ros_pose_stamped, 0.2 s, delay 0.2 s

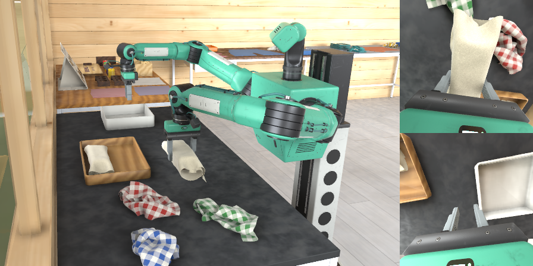R 614 -479 178, -1 -1 -100, 1 -100 1, 36. L 544 159 128, 2 -1 -100, 100 -1 2, 65. Base. Camera 896 1359 649, -31 -89 -33, -95 32 2
right_pose: {position: {x: 0.6137, y: -0.4795, z: 0.1782}, orientation: {x: 1.000, y: 0.003, z: -0.004, w: 0.003}}
right_gripper: {position: 0.0362}
left_pose: {position: {x: 0.5436, y: 0.1590, z: 0.1283}, orientation: {x: 0.712, y: 0.702, z: 0.005, w: 0.008}}
left_gripper: {position: 0.0653}
base: {forward: 0.0000, left: 0.0000, turn_left: 0.000}

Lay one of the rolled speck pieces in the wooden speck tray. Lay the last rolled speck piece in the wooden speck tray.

right_pose: {position: {x: 0.6138, y: -0.4806, z: 0.1776}, orientation: {x: 1.000, y: 0.003, z: -0.004, w: 0.002}}
left_pose: {position: {x: 0.5996, y: 0.0765, z: 0.1279}, orientation: {x: 0.707, y: 0.705, z: 0.036, w: 0.040}}
left_gripper: {position: 0.0553}
base: {forward: 0.0003, left: 0.0002, turn_left: 0.000}
